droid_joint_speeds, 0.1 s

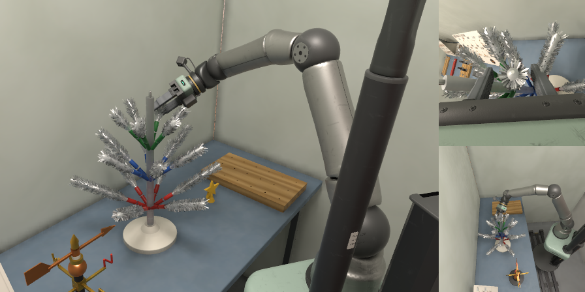R joints -11 29 5 87 60 64 -58, 578 321 373, -1 83 -56, 69 -40 -60, 58. Torso joints 547. Base. Camera -441 520 787, 83 -33 -45, -33 -94 8

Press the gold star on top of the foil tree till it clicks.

[0.23, -0.09, -0.06, -0.10, -0.10, 0.34, 0.04, 0.50, 0.000, 0.000, 0.000, 0.00]
